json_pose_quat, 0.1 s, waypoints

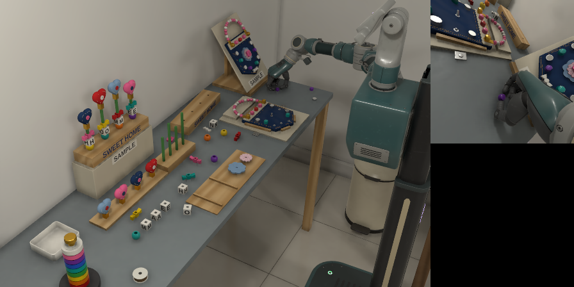R 557 -500 0, 1 0 -100, 69 72 0, 11, tips 17 28 107, 18 65 108, 7 43 74, -10 40 66, -22 39 59. Base. Camera -147 1460 1155, 38 -73 -57, -89 -46 0
{"arm": {"position": [0.557, -0.500, 0.000], "rotation": [0.004, 0.374, 0.927, 0.000], "gripper": 0.011, "thumb": [0.017, 0.028, 0.107], "index": [0.018, 0.065, 0.108], "middle": [0.007, 0.043, 0.074], "ring": [-0.010, 0.040, 0.066], "little": [-0.022, 0.039, 0.059]}, "base": [0.000, 0.000, 0.000]}

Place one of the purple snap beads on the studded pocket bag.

{"arm": {"position": [0.557, -0.501, 0.000], "rotation": [0.002, 0.374, 0.927, 0.002], "gripper": 0.004, "thumb": [0.017, 0.033, 0.107], "index": [0.018, 0.059, 0.108], "ring": [-0.010, 0.040, 0.065], "little": [-0.021, 0.039, 0.059]}}
